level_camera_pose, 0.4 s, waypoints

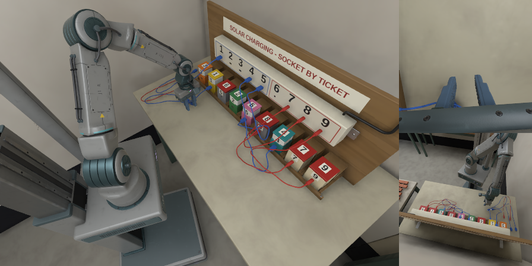R -117 716 697, 3 100 -4, -78 0 -63, 31. Base. Camera 784, -8 80 59, 99 10 0
R471679424503600496422500437031 B500500500

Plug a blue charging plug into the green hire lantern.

R464675443507600495442500418031
